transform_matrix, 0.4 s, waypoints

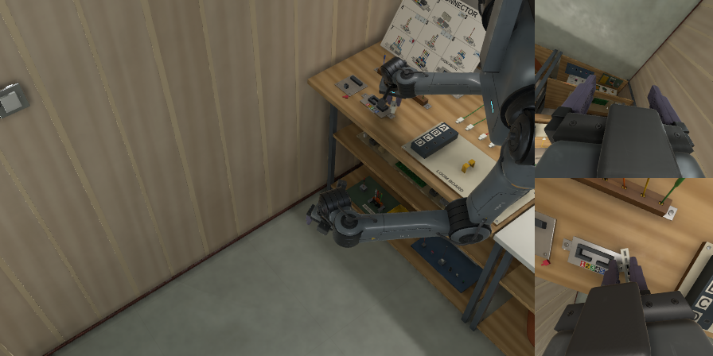R 235 -523 69, -12 -33 -94, -96 29 3, 22. L 446 103 136, 10 -28 -95, 90 -39 21, 94. Base. Camera 424 1053 1496, 12 -63 -76, -99 -12 -6
right matrix: -0.261 -0.957 -0.123 0.235 -0.901 0.287 -0.326 -0.523 0.347 0.026 -0.937 0.069; gripper: 0.022
left matrix: 0.434 0.895 0.099 0.446 0.875 -0.393 -0.283 0.103 -0.214 0.210 -0.954 0.136; gripper: 0.094
base: 0.000 0.000 0.000

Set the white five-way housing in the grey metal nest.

right matrix: 0.238 -0.963 0.127 0.262 -0.892 -0.268 -0.364 -0.541 0.384 -0.027 -0.923 0.072; gripper: 0.000
